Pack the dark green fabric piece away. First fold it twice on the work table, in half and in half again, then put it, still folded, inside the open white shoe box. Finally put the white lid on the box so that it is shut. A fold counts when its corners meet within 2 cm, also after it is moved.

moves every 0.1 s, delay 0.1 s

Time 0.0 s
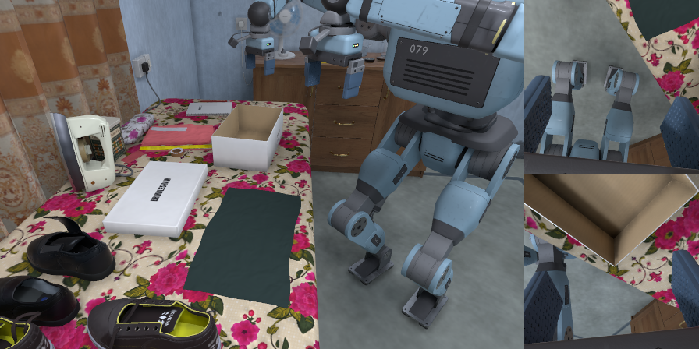C532 R499578549500600500436500577094e534514641 L538556422500600500436500577094e624526373

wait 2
R499501500499501500500
R498503500499503499500e500506503
R497505500498505498500e499512503
R496507499497506498500e499516504
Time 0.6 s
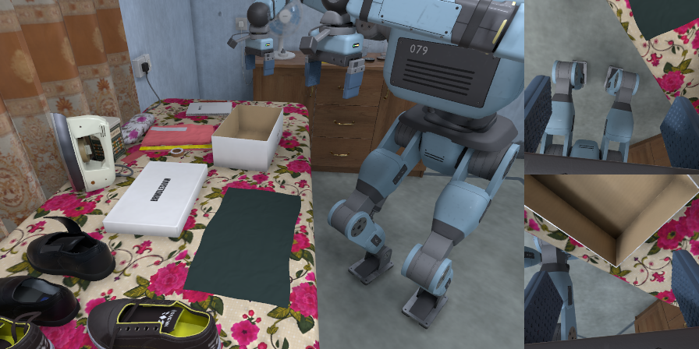C532 R498580549501600498439503580094e534517642 L538556422500600500436500577094e624526373

R496509498497507498500e498517503
R495510496496509497500e497522503
R495512494495510496500e496526502
R494515492495511495500e495527501
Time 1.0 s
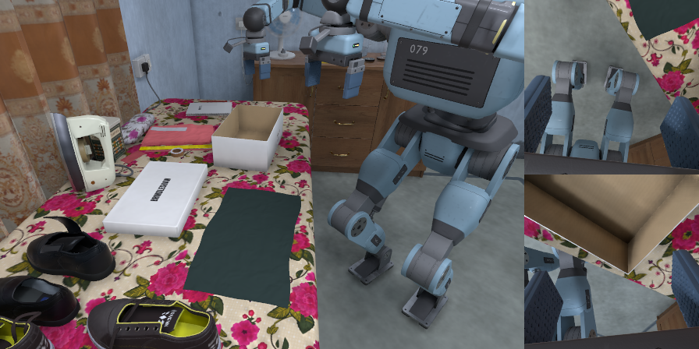C532 R496584547506599491451510586094e532527643 L538556422500600500436500577094e624526373

R494517489495512495500e492532497
R495518485495512494500
R495518480495511493500
R496519475496511493500e485535487
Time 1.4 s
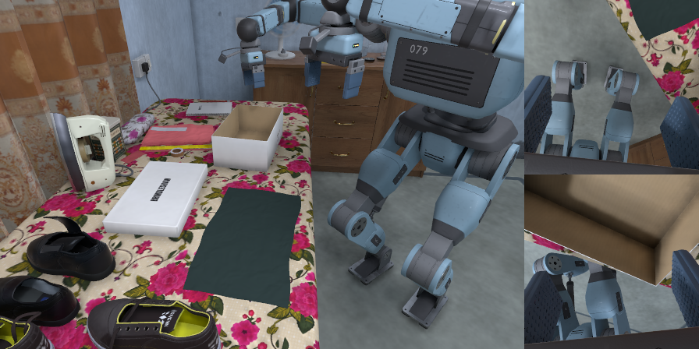C532 R494592541513598482469521593094e528542640 L538556422500600500436500577094e624526373

R497519470497511493500e483532482
R498518465497510493500e481530477
R500517460498509492500e479530472
R501515456499508492500e477527467
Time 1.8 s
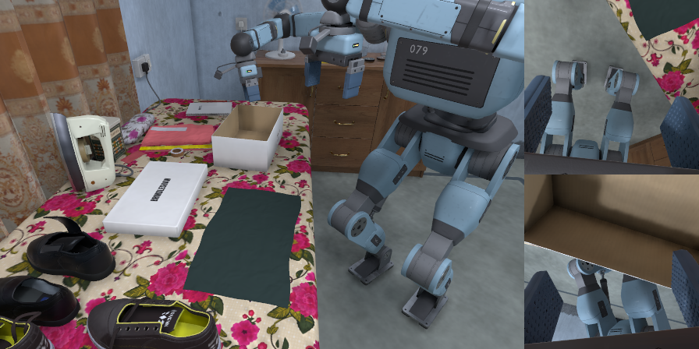C532 R493600525521595476487527595094e520556630 L538556422500600500436500577094e624526373

R502512453500507494500e476522462
R504509451501506495500e476516460
R506506449503506496500e475510456
R507503449504505497500e476505454
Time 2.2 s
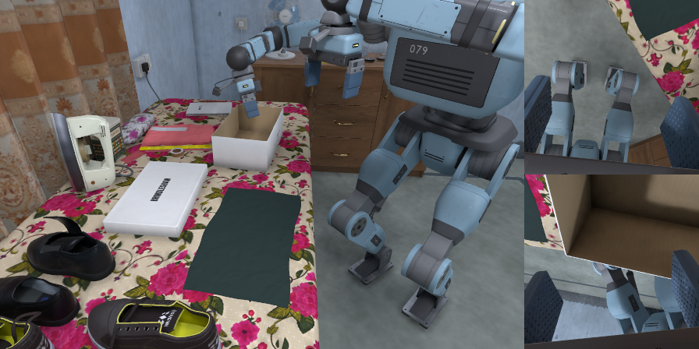C532 R495605503527593476499525597094e509564611 L538556422500600500436500577094e624526373

R508501450504504498500e478499454
R509499451505504500500e479493452
R508496454506504502500e481489452
R508493457507504503500e484485454
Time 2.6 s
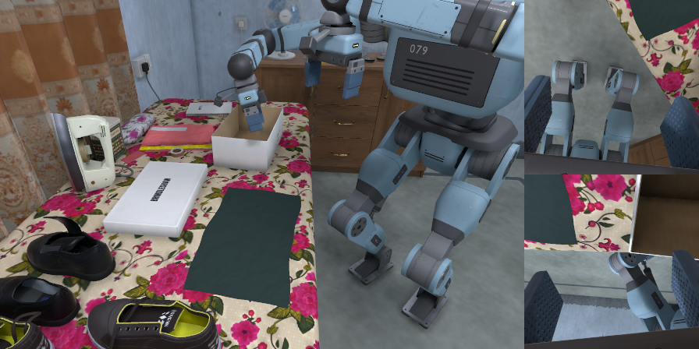C532 R499604481526595482505517598094e500561589 L538556422500600500436500577094e624526373

R507492461507504504500e487482456
R506492465506504505500e489477458
R505492469506503506500e492477463
R503490472505503507500e494475465
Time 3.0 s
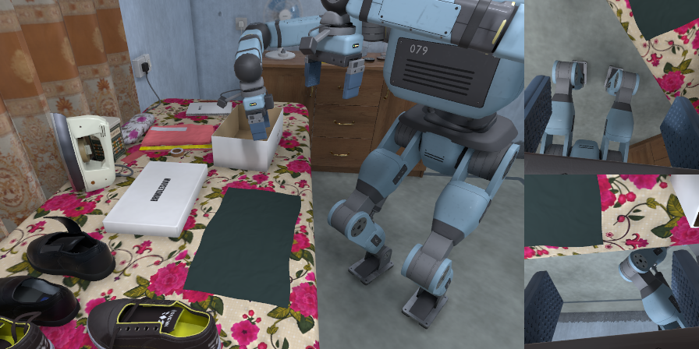C532 R502601465518598491510507599094e495552570 L538556422500600500436500577094e624526373

R502490476505504507500e497475468
R501491480505504507500e498478472
R500492483504503507500e499478476
R500493486503503506500e500484481
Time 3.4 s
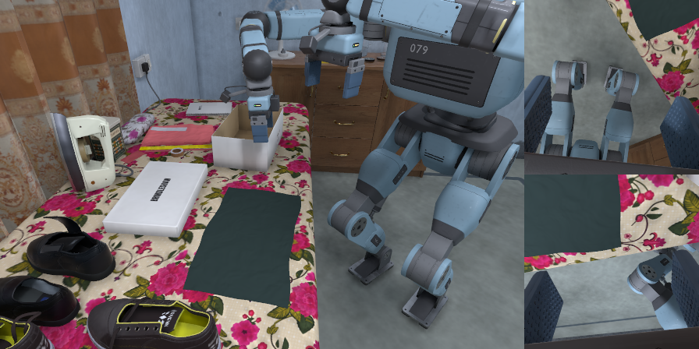C532 R503597456507600498515501599094e495542557 L538556422500600500436500577094e624527374

R499491488502503505500e501485485
R500495493502502504500e501488489
R500497495501501503500e501490492
Re501495495
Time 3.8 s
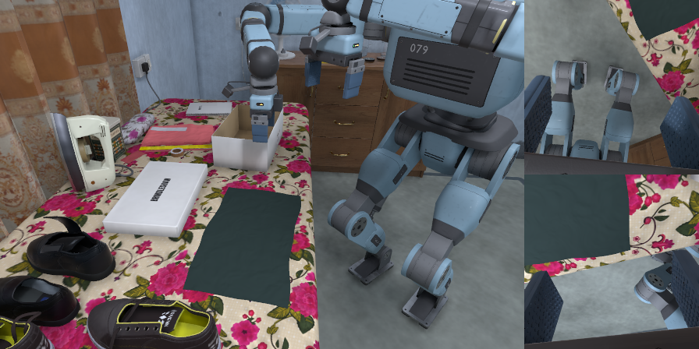C532 R503594452500600500518500598094e495536551 L538556422500600500436500577094e624526373

R500499499
R500499500
hold
hold
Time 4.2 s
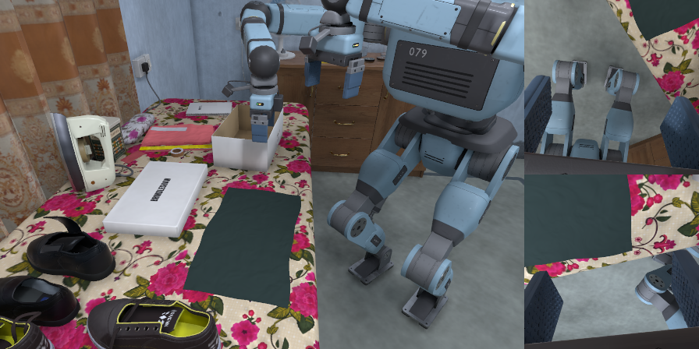C532 R503594452500600500518500598094e495535551 L538555422500600500436500577094e624527374

R500513500500500500492
R500527500500500500482
R499535500
R499538500500500500475
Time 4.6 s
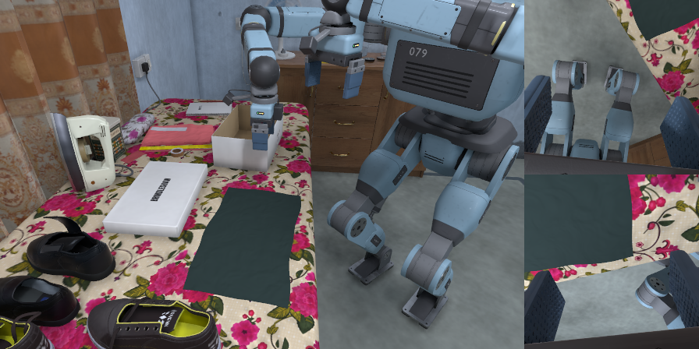C532 R503604452500600500518500598076e495541550 L538556422500600500436500577094e624527374

R500540501e501517495
R500540501500500500489e501515495 Le500500500
R500540500e501516496
R500540500500500500490
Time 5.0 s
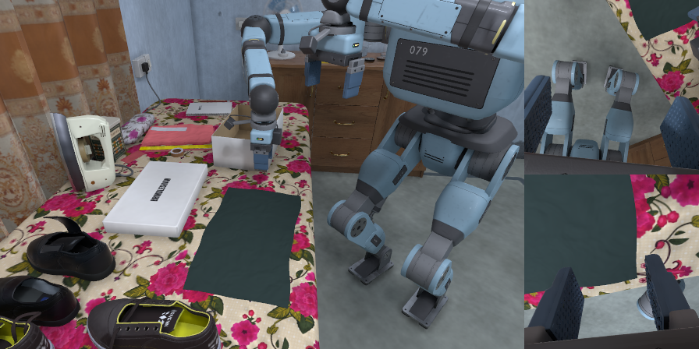C532 R503622452500600500518500598054e496548548 L538556422500600500436500577094e624527374

R499538500
R500538501500500500495
R500534500
R500529500e503512494
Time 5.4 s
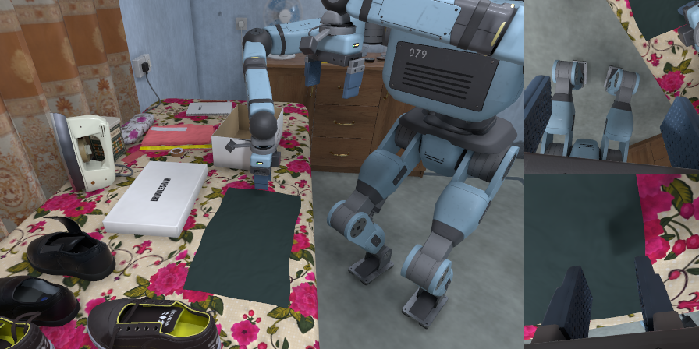C532 R503639452500600501518499598039e497558546 L538556422500600500436500577094e624527374

R500524500
R500519500
R500511500
hold
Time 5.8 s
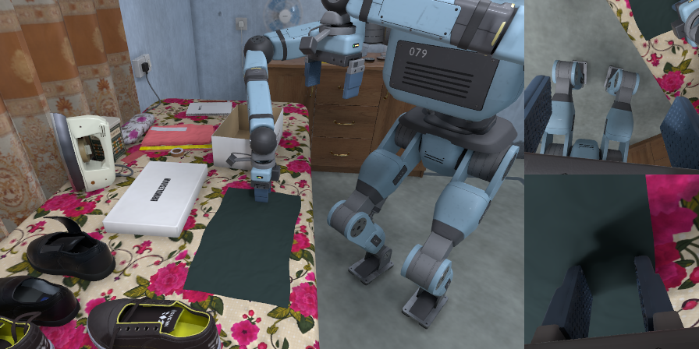C532 R503647452500600500518500598039e498561544 L538556422500600500436500577094e624527374

hold
R500502500
R500502500500500500495
R499502499
R499502497500500500490
R499502495500500500490
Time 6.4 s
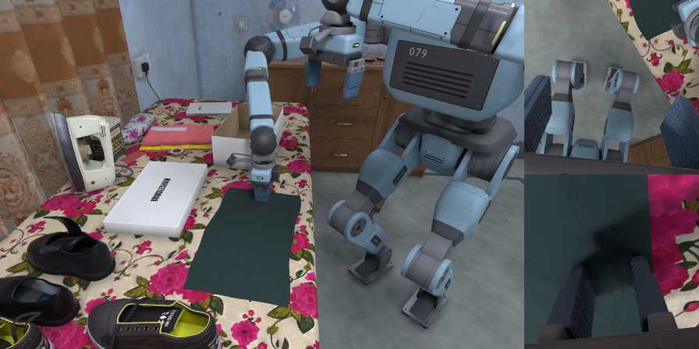C532 R502647451500600500518500598029e498561543 L538556422500600500436500577094e624527374

R499502495500500500490
R499502495
R499502495500500500490
R499502495500500500490
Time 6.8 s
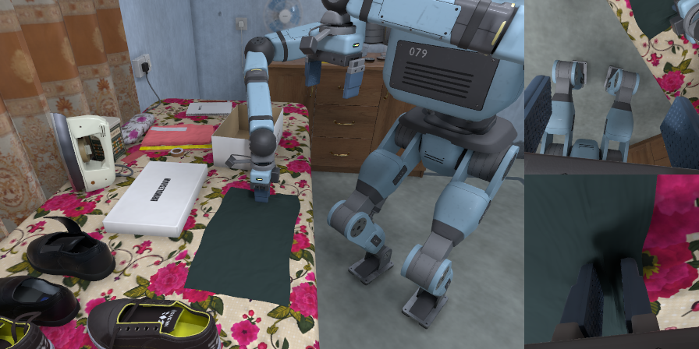C532 R502647449500600500518500598009e499562542 L538556422500600500436500577094e624527374

R499502495500500500495
R499502495
R499502495
hold
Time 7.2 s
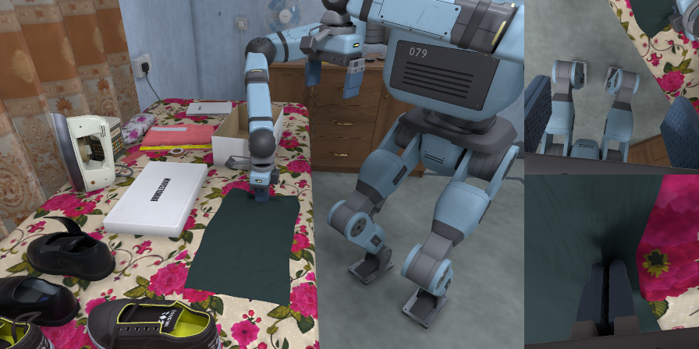C532 R502647448500600500518500598003e499562540 L538555422500600500436500577094e624527374

R500501498
hold
hold
R501489501
R501476503e496485507
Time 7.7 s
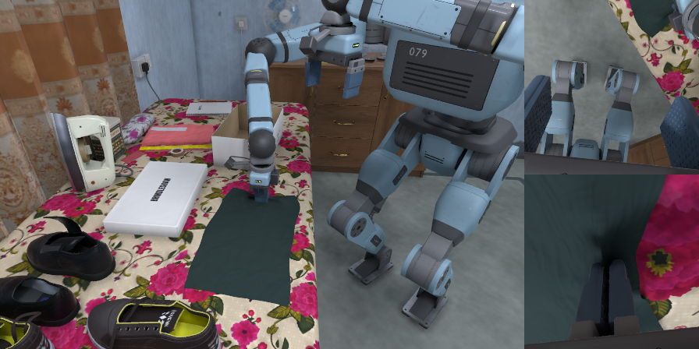C532 R502645448500600500518500598003e499561541 L538556422500600500436500577094e624527374

R501469504e495480509
R501468505
R501468506
R501469507
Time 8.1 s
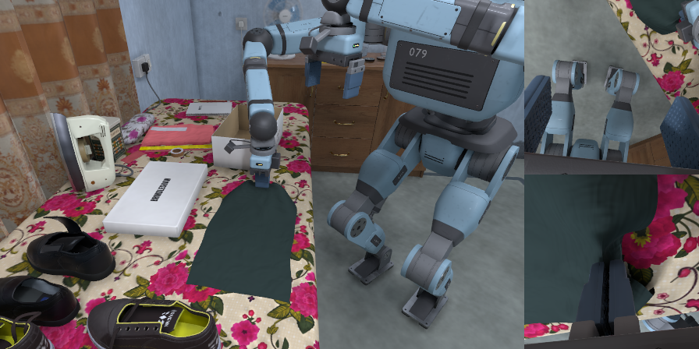C532 R502631450500600500518500598003e497553545 L538556422500600500436500577094e624527374

R502471509
R502471511
R502473513e498483515
R503474515 Le500499500
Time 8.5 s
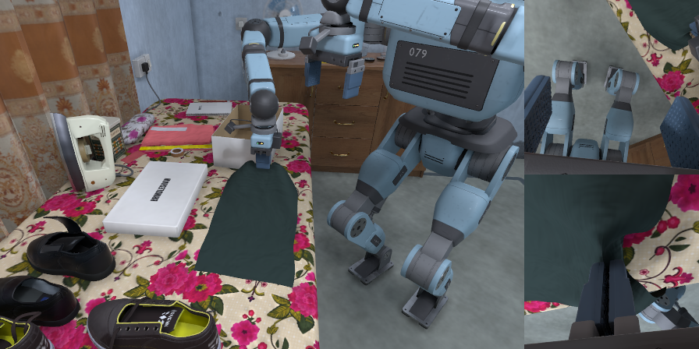C532 R503618455500600500518500598003e495547552 L538555422500600500436500577094e624526374

R504476516e498486518
R504478517
R503477516
R503481516
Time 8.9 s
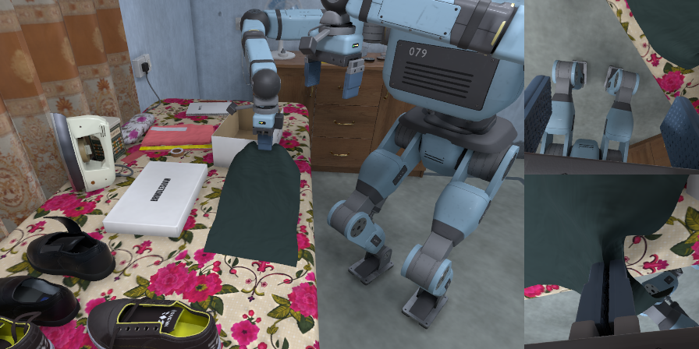C532 R505608462500600500518500598003e495541560 L538556422500600500436500577094e624527374

R501488509
hold
hold
hold
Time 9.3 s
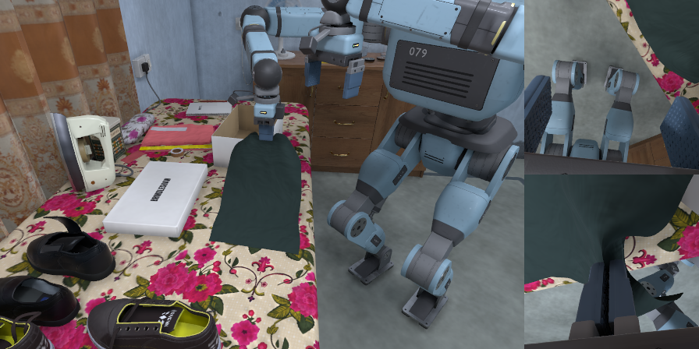C532 R505605464500600500518500598003e495540562 L538556422500600500436500577094e624527374

hold
hold
hold
hold
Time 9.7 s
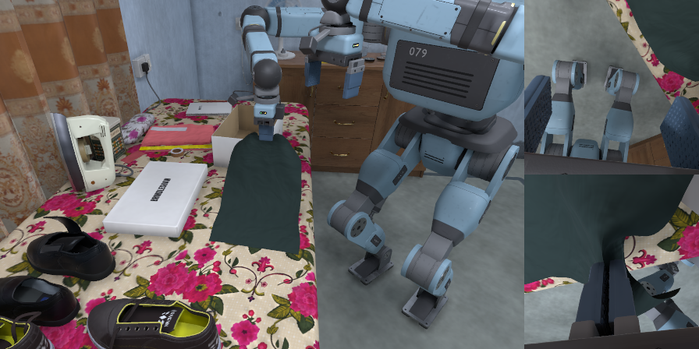C532 R505605464500600500518500598003e495540562 L538556422500600500436500577094e624527374

hold
hold
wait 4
R500505488502500499500
R500509476505500499500
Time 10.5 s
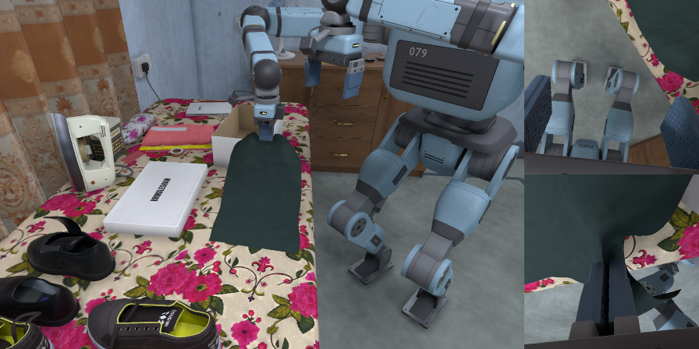C532 R505605464500600500518500598003e495541560 L538556422500600500436500577094e624527374

R499511470507500499500
R498512469507500499500
R497512468508500499500e507503455
R496511466509500498500e511504450
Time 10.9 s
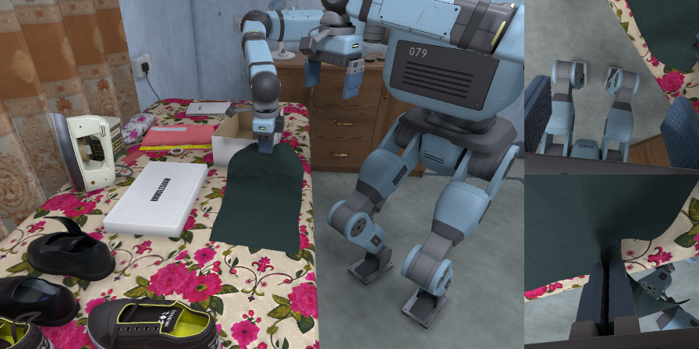C532 R504610451502599511518489598003e497543540 L538556422500600500436500577094e624527374

R495512465509500498500e514508450 Le500499500
R494515467509500499500e517510450
R493519469507500499500e518515454 Le500503500
R494521469504500499500
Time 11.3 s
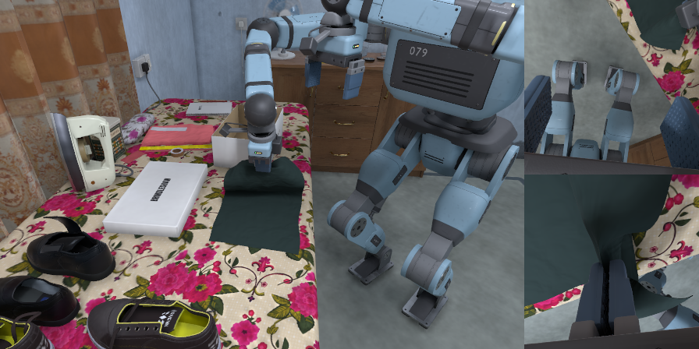C532 R502616435505597525517475595003e505547519 L538555422500600500436500577094e624526374

R495525471503500500500
R494524472502500500500
R494525473500500501500
R494525474497500501500
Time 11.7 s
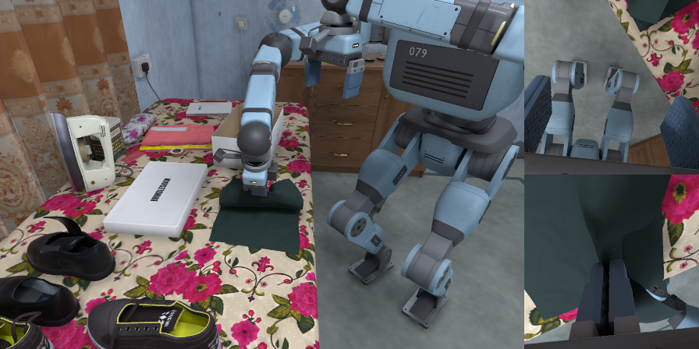C532 R500627422506596529517470594003e516556502 L538556422500600500436500577094e624527374

R494524475495499501500
R494523476493499502500
R495521477493500502500
R495519480494500502500
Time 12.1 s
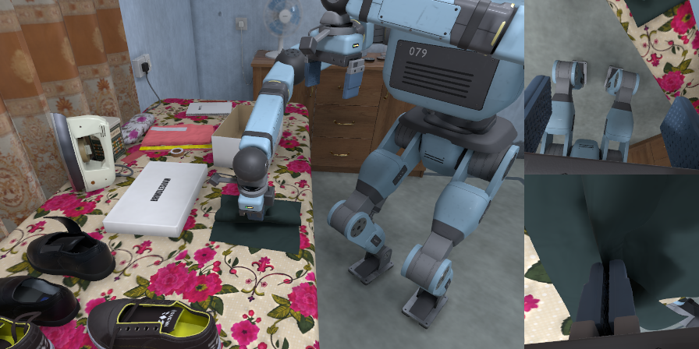C532 R498637411504598522517478596003e527564491 L538556422500600500436500577094e624527374

R497511488496500502500
hold
R498500500
hold
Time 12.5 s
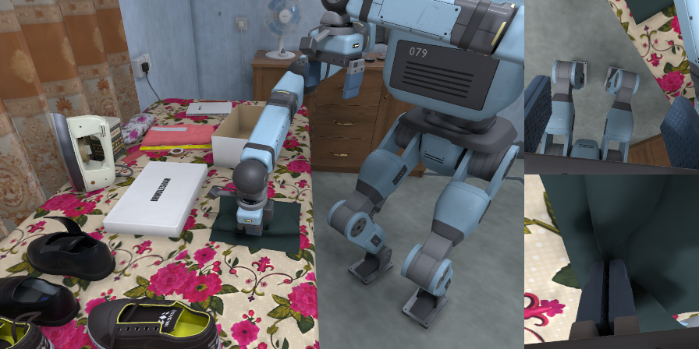C532 R497641407503598517518482597003e530567488 L538556422500600500436500577094e624527374

hold
hold
hold
R500500500500500500509
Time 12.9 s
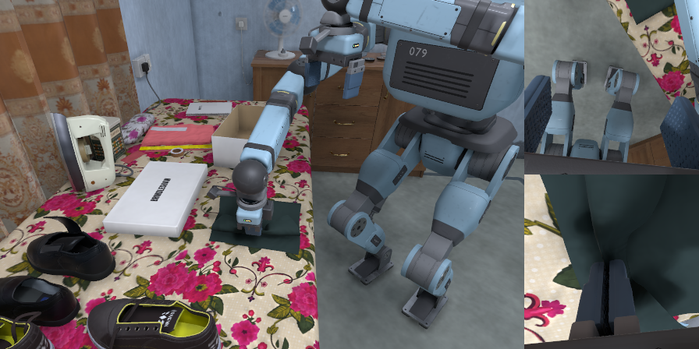C532 R497641407503598517518483597003e530567488 L538556422500600500436500577094e624527374

R500500500
hold
hold
R499497498500500500513
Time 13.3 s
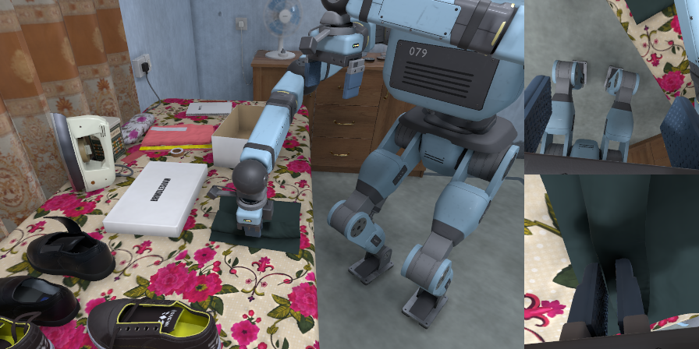C532 R497641407503598517518483597012e530567488 L538556422500600500436500577094e624527374

R498490493
R498484490500499500512
R499482490500497500500
R498484494499492499509
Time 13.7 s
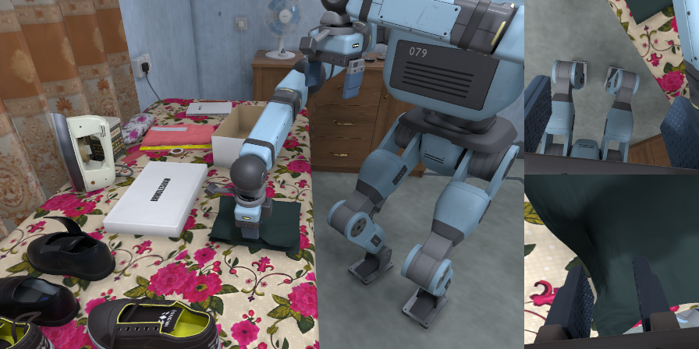C532 R496635403503598517516483597037e535564483 L538556422500600500436500577094e624527374

R498488499498484499500
R498492505498477498506e478488518
R500494508497473498500e473487522
R500495510497472498506
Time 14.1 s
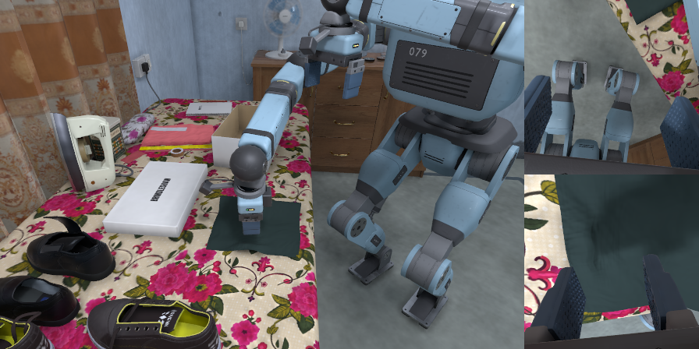C532 R496631404500599514483486598052e527560490 L538556422500600500436500577094e624527374

R500494510497472498500
R500495510497471497505
R500496510497471497500
R500495510497472498506e485491519
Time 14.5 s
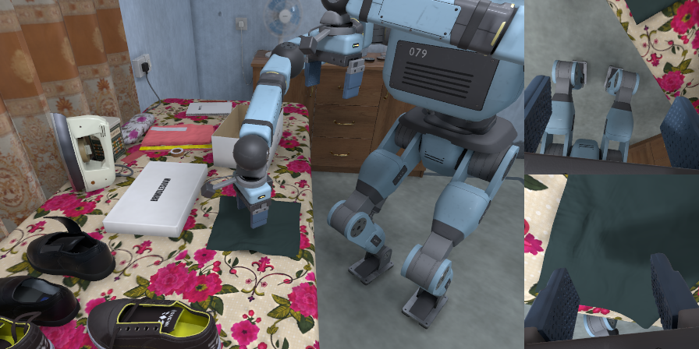C532 R496628409498600509442492581063e518557499 L538556422500600500436500577094e624527374

R500495510497472498500
R500495510497472498506
R500496510497471498500
R500496510497471498505
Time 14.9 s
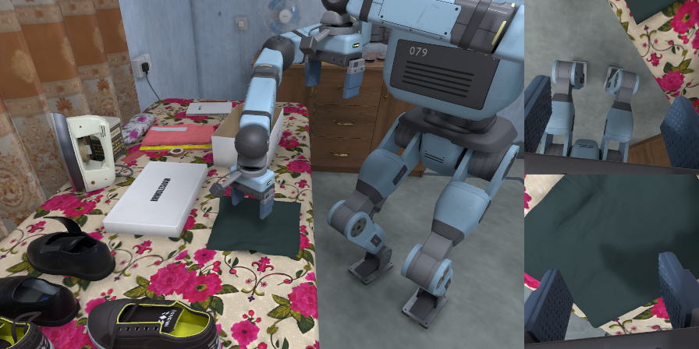C532 R496626413498600503412497548075e511555508 L538556422500600500436500577094e624527374

R501496510498472498500
R501496508498477498500e493496512
R500498504499489499500
hold
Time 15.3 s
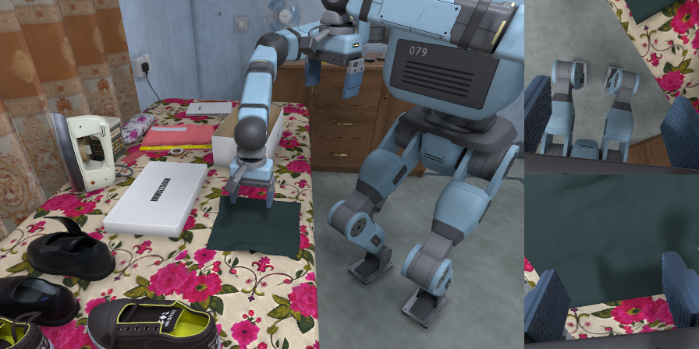C532 R496624417500600500402500518080e508553513 L538555422500600500436500577094e624526374

hold
hold
R500512508500500500496
R501526516500500500491
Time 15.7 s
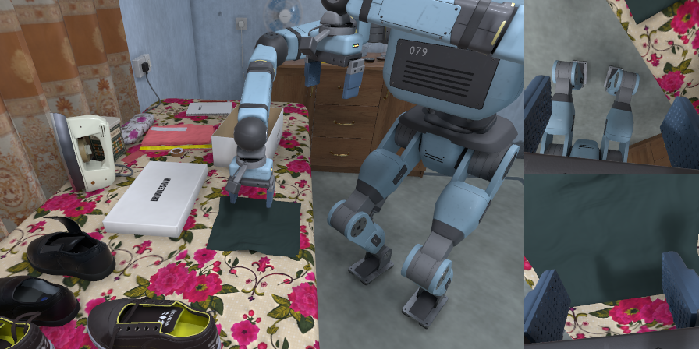C532 R496626418500600500402500518080e508554514 L538556422500600500436500577094e624526374

R501535520
R501536519e496515514
R502532514e498513508
R501525508e501512503
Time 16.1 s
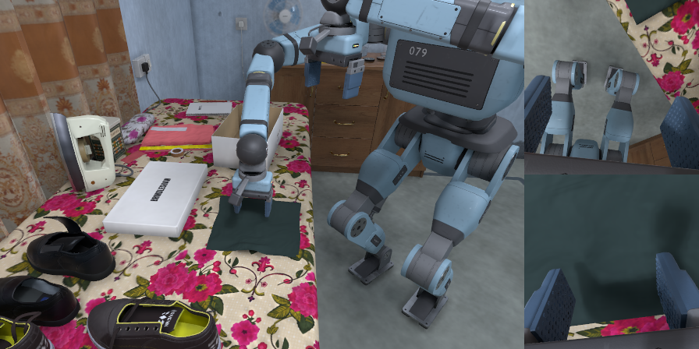C532 R496642426500600500402500518071e506561519 L538556422500600500436500577094e624527374

R501516507e500507504
R502509509
R502504511500500500497
R502501512500500500496
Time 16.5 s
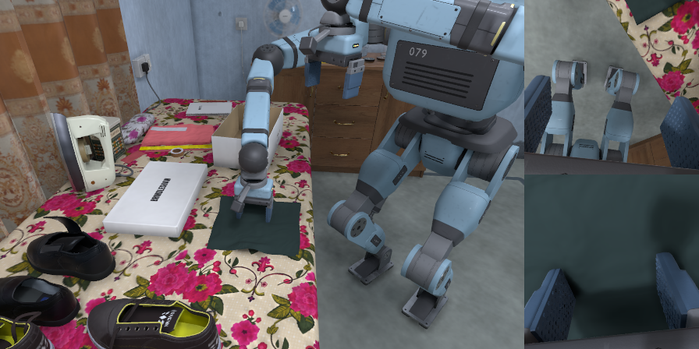C532 R497646429500600500402500518071e505563522 L538556422500600500436500577094e624527374

R501501508500500500509
hold
hold
R501501500
hold
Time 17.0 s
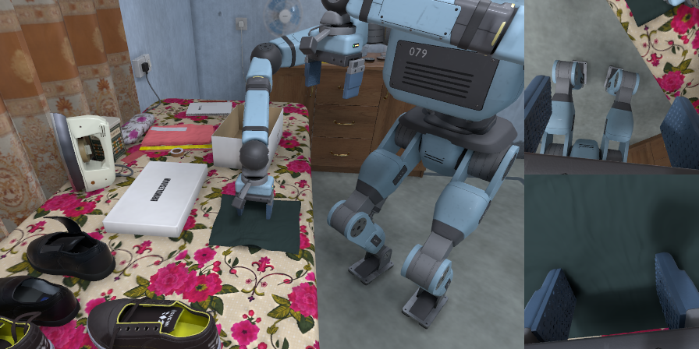C532 R497646431500600500402500518070e504563524 L538556422500600500436500577094e624527374

hold
R499490500
R497479499501500500491
R486477495500500500490
R473483492500500500483
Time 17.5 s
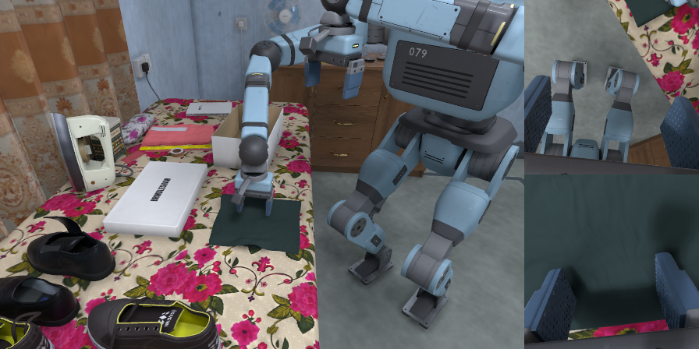C532 R496641431500600500402500518066e504560525 L538556422500600500436500577094e624527374

R463488489e505496483
R459492488500500500494e509498480
R464493490
R474495493
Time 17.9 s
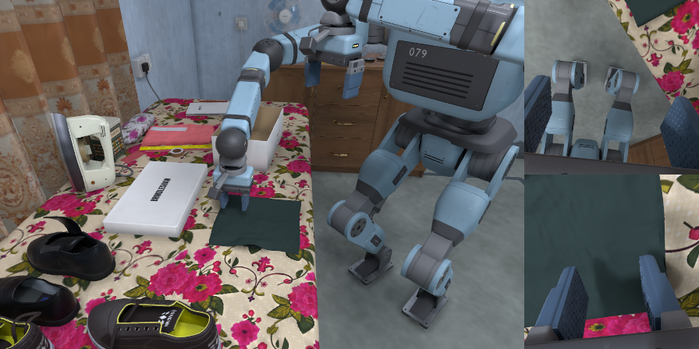C532 R480635426500600500402500518047e507560517 L538555422500600500436500577094e624526374

R486498496
hold
hold
hold
